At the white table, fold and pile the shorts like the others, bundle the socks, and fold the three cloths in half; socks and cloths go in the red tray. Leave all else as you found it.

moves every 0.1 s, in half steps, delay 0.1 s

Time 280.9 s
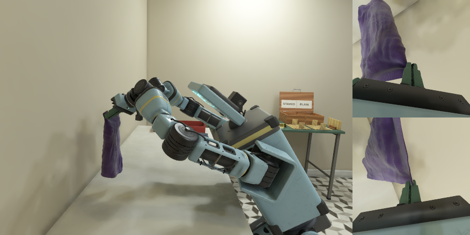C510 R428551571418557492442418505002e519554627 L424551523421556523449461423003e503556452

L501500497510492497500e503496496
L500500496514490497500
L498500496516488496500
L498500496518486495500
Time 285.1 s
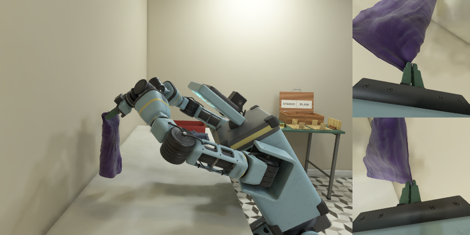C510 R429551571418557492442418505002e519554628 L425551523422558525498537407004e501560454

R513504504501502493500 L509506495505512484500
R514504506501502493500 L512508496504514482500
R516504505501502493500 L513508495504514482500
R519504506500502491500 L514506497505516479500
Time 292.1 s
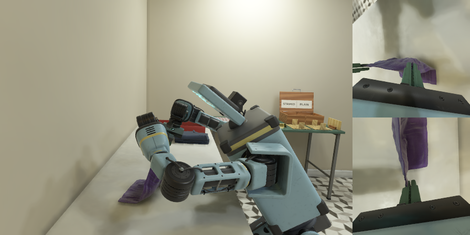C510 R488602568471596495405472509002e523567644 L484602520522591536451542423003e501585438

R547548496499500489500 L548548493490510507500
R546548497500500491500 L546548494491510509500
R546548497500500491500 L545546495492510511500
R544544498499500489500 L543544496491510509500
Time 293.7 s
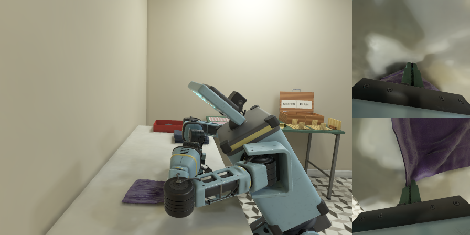C510 R523637566495600494401495509002e522585646 L519637516502599511426509433003e503597437

R528522497499500494500 L529524499497504504500
R528522497499500494500 L528524497497506504500
R526520498500500496500e497508499 L524522499497506504500
R517512498 L513514500
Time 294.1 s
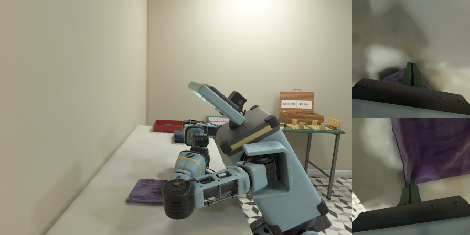C510 R530643565499600493400499509002e521589645 L525643516500600509424505435003e502600439

R506504499499500498500 L504504500498500501500
hold
hold
hold
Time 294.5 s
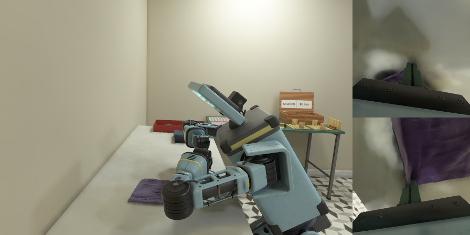C510 R532644565500600493400500509002e521590645 L527644516499600507423504436003e502601440

hold
R502500499500500496515 L501498497501500497514
R503498501500500491539 L503496496502500495538
R504496500498500487500 L503496496504500494500
R506496499497500486540 L500496496504500491536
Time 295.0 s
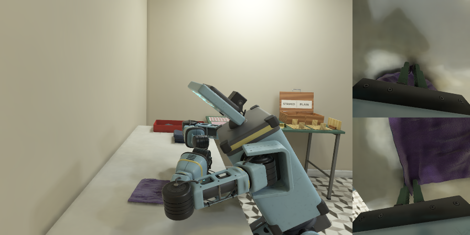C510 R532644565503600493400504509018e521590645 L527644515501600508423506436021e502601439

R504496500500500487500 L500496496503500492500
R502494499499500489500 L501492497501502493500
R500476500499500494500 L499474498503506496500
R497458504 L495458498502508499500
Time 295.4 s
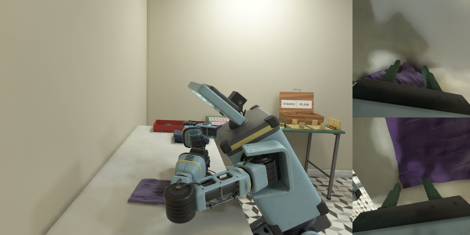C510 R533643564513599492401513509058e522591646 L528643515507599510423512437057e504601436

R493452504 L491452496501512502500
R488452504 L487452497503514501500
R481456503499500503500 L480454497504522503500
R473458500496500506500 L471458497503528505500e501470493
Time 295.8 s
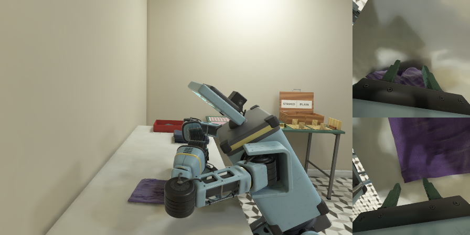C510 R532633565513599491401514509058e522585647 L526633514507599511418512444057e503595435

R462460501496500506500e506474508 L461460498502532508500
R450460503497500508488e506474508 L450460499504534507488
R435462504497500508500e505482504 L439462500504536507500
R425466503496500506500e502486499 L428466501504536507500
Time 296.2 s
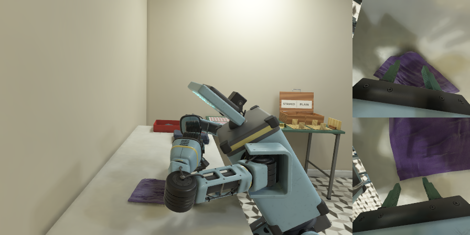C510 R524624566508599489401509509054e523580648 L518624514505599512407509465057e504590434

R420474503496500506500 L425474503504534507500
R419480504497500508500 L421480504502530508500
R418486502497500508500 L421486504501528506500
R421488500496502506500 L426488504503526505500
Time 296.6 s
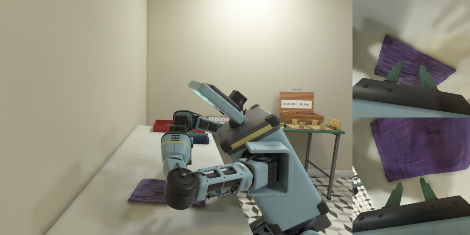C510 R507618567503599487400505509046e523578647 L501617514503599514401505489045e504588434

R424494501496502506500 L429494503503524505500
R433498501498500505500 L437498503503520505500
R461498502 L461498502502512504500
R487498500
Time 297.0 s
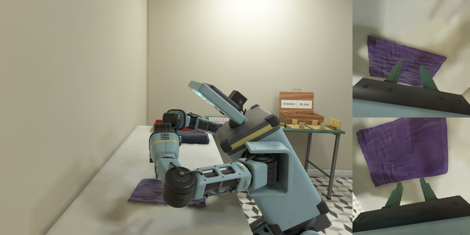C510 R490616567499599485400501509046e521579644 L486616515502599515400501507045e502588437

hold
hold
hold
hold
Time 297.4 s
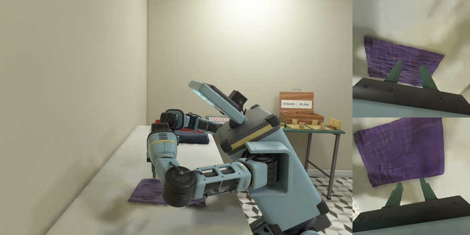C510 R489616567499599485400500509046e520579643 L484615515502599516400500509045e502588437

hold
L501500502
hold
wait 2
R512516501 L510516506
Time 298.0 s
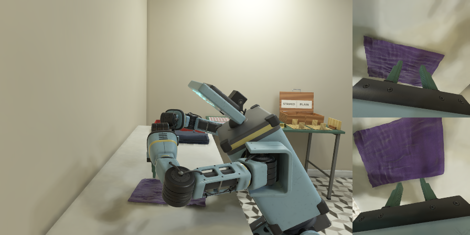C510 R489616567499599485400500509046e520579644 L484615515502599516400500509045e502588437

R524532503498502501500 L521532510500502500500
R530544505 L526544511
R527550504 L524550512500502500500
R521558502500502500500 L521558510502502499500
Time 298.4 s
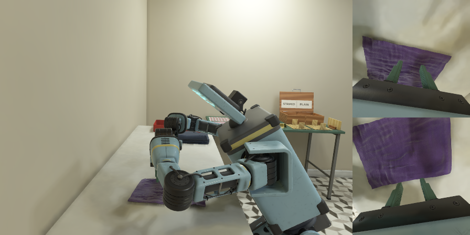C510 R494623568498599484400500510046e522582646 L489623518502599516401500510045e502592437

R516562501 L514562506
R509562500 L505562502
R503558501 L503558501
R500550500 L502552499500502500500
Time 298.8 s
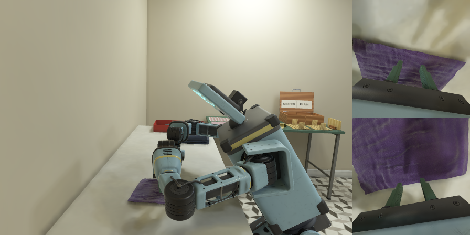C510 R496637568498599484401500511046e524589648 L491636519502599516401501511045e503599437

R500542500 L500542500
R500526500e502504504 L499524498
R500508500e501496502
L500500500
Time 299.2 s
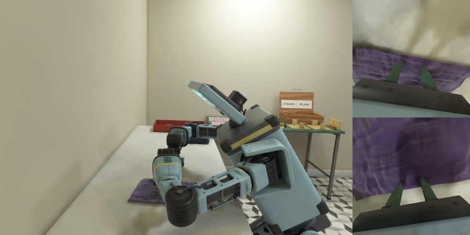C510 R496644568498599484401500511046e524593649 L491644519503599516401501512045e505604436

hold
hold
hold
R500506500 L500506500
R500514500 L500514500
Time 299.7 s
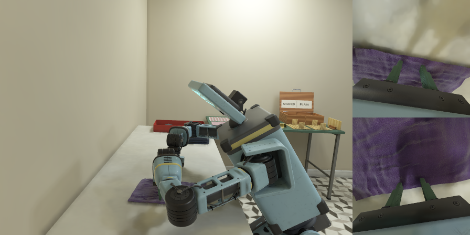C510 R496644568498599484401500511046e524593649 L491644519502599516401501512045e505604436

R500520500 L500520500
R500518500 L500518500
R500512500 L500510500
R500510500499500498500
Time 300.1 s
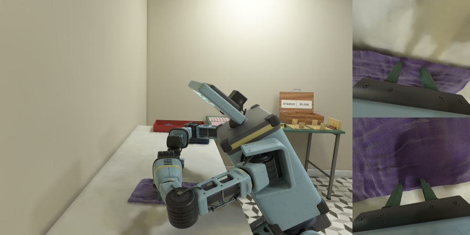C510 R496646568498599484401499511046e524595649 L491646519502599517401500512045e505605436

hold
hold
R500510500499500498490 L500510500500500500492
R500510500499500498490
R500512500501500497494
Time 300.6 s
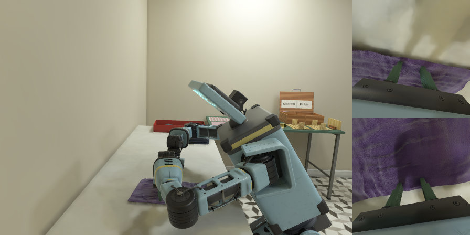C510 R496646568498599483401499511044e525595649 L491646519501599517401499511045e505605436

R503510501501500497504
R502510499501500497495 L500510500499500498494
R500512500499500498490
hold
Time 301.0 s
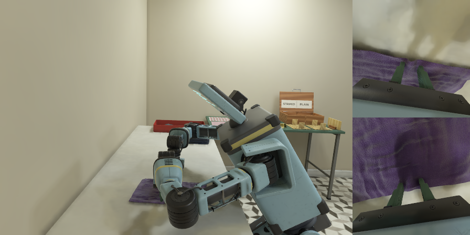C510 R496646568498599484401500511038e524595649 L491646519502599517401500511033e505605436

R503510501501500497503
R501510502501500497496 L500508500500500500493
hold
hold
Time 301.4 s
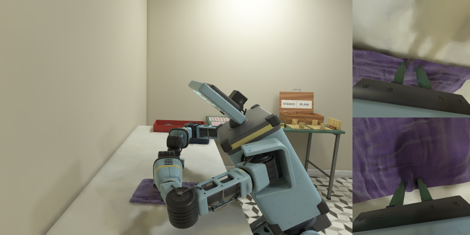C510 R496646568498599483401500511032e524595649 L491646519501599516401499511026e505605436

hold
R503512501502500499492 L500510500499500498494
hold
hold
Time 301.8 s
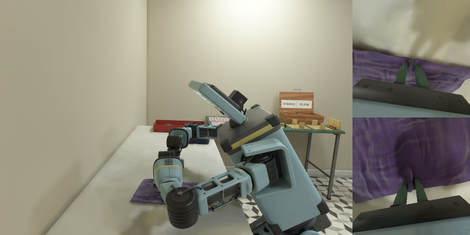C510 R496646568497599484401499511020e524595649 L491646519501599516401499511020e505605436

hold
R503510501499500498495 L502508499499500498493
hold
hold
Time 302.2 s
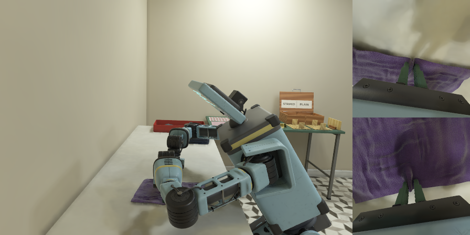C510 R496646568497599483401499511015e524595649 L491646519502599516401500511014e505605436

hold
R501510502501500497492 L500510500502500499493
R501510502501500497492 L500510500502500499493
hold
hold
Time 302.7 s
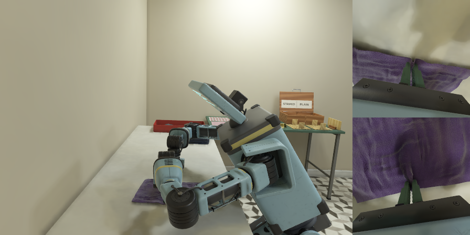C510 R496646568498599483401500511007e524595649 L491646519501599517401500511006e505605435

hold
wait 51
R498496501 L499494498
R498478501 L499476498
R498464501500500500495 L498462501500500500495
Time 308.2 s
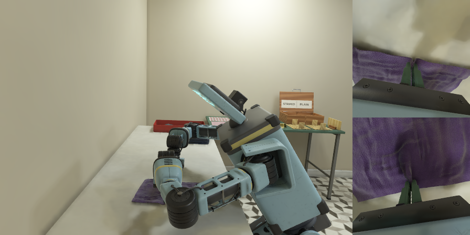C510 R496645568498599484401500511005e524595649 L491645519502599517401500511005e505605435

R500456500 L501456502
R500454500 L500454500
R500450500 L500450500
R500446500 L500446500e491462505
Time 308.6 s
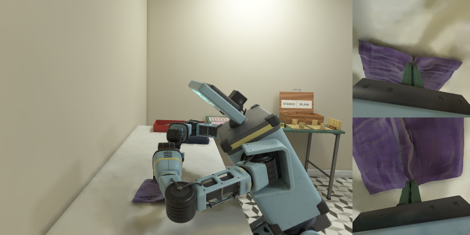C510 R496636568498599484401500511003e524590649 L491635519502599517401500511003e504601436

R500442500e496466497 L500442500e492462506
R500438500e497460495 L498438501
R497436499 L498436501
R496436500 L496434500
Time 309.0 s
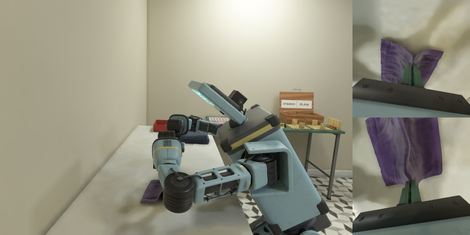C510 R496622568498599484401500511003e523583648 L491622519502599517401500511003e502593437

R494438501 L494436501e495452507
R490438503 L490440503e497444504
R487440502 L489440501e499446507
R487446502 L487446502e501454506
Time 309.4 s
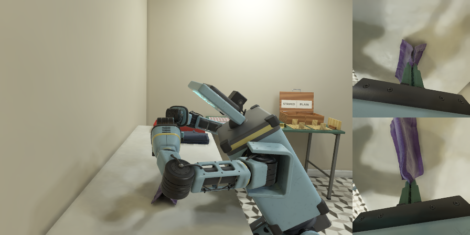C510 R495609568498599484401500511003e523577646 L489608519502599517401500511003e501583439

R487450502 L487450502e501450506
R486454503 L487454502e503460510
R486458503 L487456502e501470511
R487462502 L487462502e502466513
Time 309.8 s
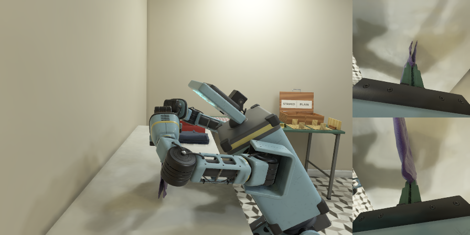C510 R492597569498599484401500511003e522570644 L487597519502599517401500511003e502573441

R489468501 L489468501e505464506
R494478501 L494478501e505474502
Le503488501
hold
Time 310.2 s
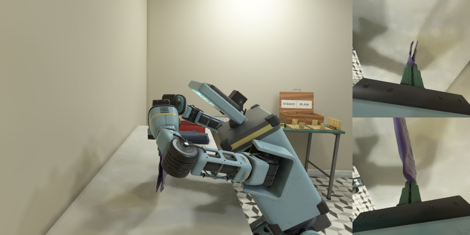C510 R490592569498599484401500511003e522567642 L485592520502599517401500511003e503566442

hold
hold
hold
hold
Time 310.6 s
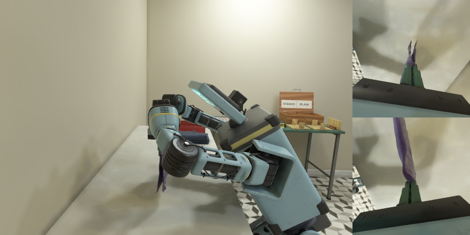C510 R490592569498599484401500511003e522567642 L485592520502599517401500511003e503566442

hold
hold
hold
hold
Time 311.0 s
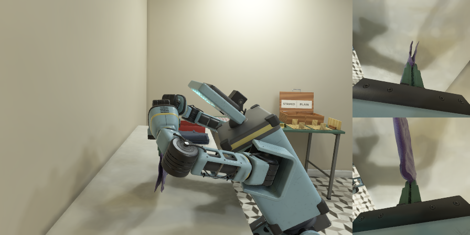C510 R490592569498599484401500511003e522567642 L485592520502599517401500511003e503566442

hold
hold
hold
hold
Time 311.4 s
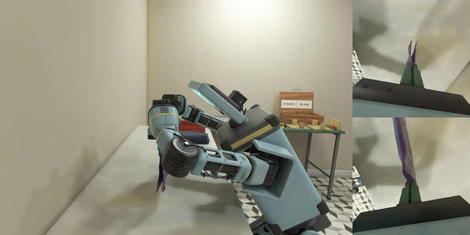C510 R490592569498599484401500511003e522567642 L485592520502599517401500511003e503566442

hold
hold
hold
hold
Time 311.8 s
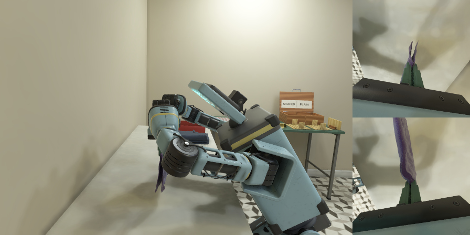C510 R490592569498599484401500511003e522567642 L485592520502599517401500511003e503566442

hold
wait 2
R503494492500508500500 L490494494500506500500
R504488482500514500500 L482488487499512498500
R504484478502516499500 L477486482499516498500e504490498
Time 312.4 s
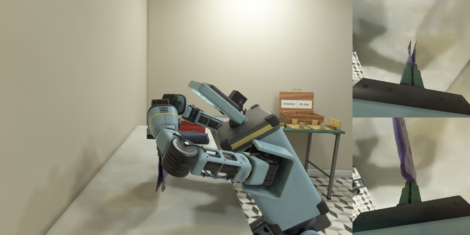C510 R490591568498599484401500515003e522567642 L483591519502599517401500515003e503566442

R504484478502518499500 L477484481498518501500e509476495
R505484475500518500500 L475482481498518501500e506480499
R506480472500520500500 L472482481498520501500e507478501
R506480468500524500500 L469482480500524500500e507478501
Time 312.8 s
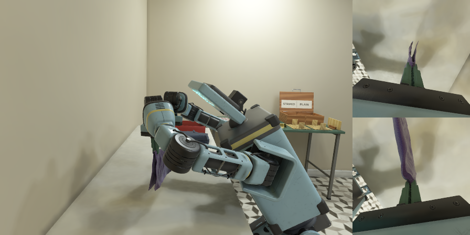C510 R492587562496599485404500528003e520563638 L478587515505599515404500528003e504563441

R507480465500524500500 L468478478500524500500e505482504
R507478461500526500500 L468478478500524500500e504482507
R508478460501526502500 L467480479500526500500e505480509
R508480458501526502500 L468480481500528500500e501482515
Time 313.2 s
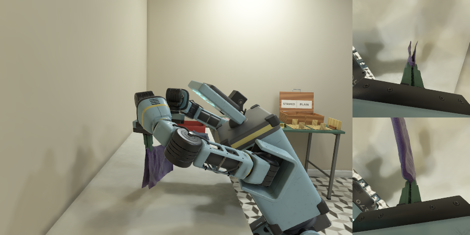C510 R493583554493599486411500545003e519558631 L471583510507599514411500545003e505558442

R507482456500528500500 L468482481500528500500e499486516
R505486457500526500500 L468486482500526500500e503482514
R504490460500524500500 L471490483500524500500e499488516
R502494461500524500500 L473494487498524501500e498496517
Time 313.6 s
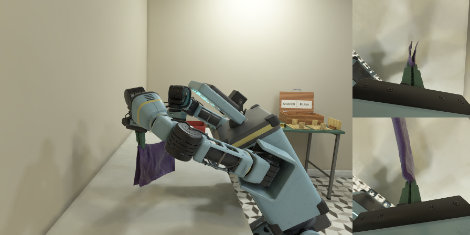C510 R494579545490599488421500562003e518552623 L464579506510599513421500562003e505554446

R501496463500522500500 L476498488498522501500
R501500466500520500500 L478500489500520500500
R501500468498518501500 L481502489500518500500e497496513
R501500470499516503500 L483500493500516500500e500490513
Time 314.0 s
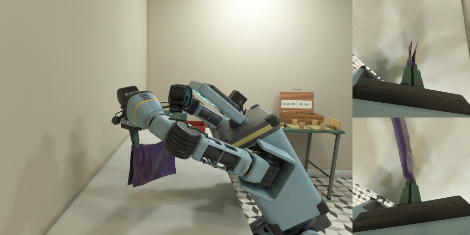C510 R495579537489599489433500574003e517548615 L459578503512599511432500574003e504554449

R502500474500514500500 L486498494500514500500e500490513
R501500484500508500500 L491500496500508500500e501494506
R500500496
L500500500
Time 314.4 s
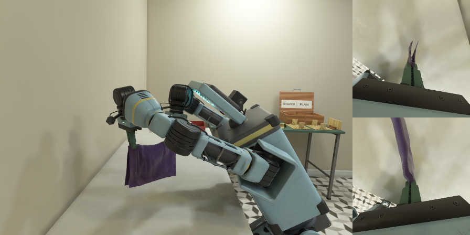C510 R495579532487599490439500579003e517547610 L456579502513599510438500579003e504552452

hold
L500500500500502500500
hold
Re495508496
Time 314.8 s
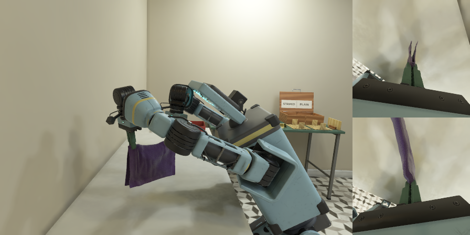C510 R495579533487599490439500579003e517547610 L456578502513599510439500579003e504552452

Re488522495
Re481534489
Re479540486
hold
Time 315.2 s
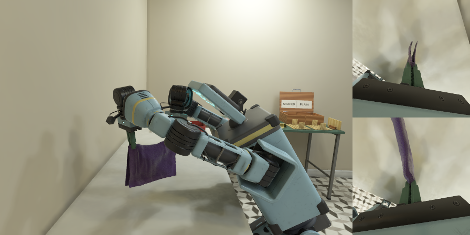C510 R495579533487599490438500579003e515551609 L456578502512599510439500579003e504552452

hold
hold
hold
hold
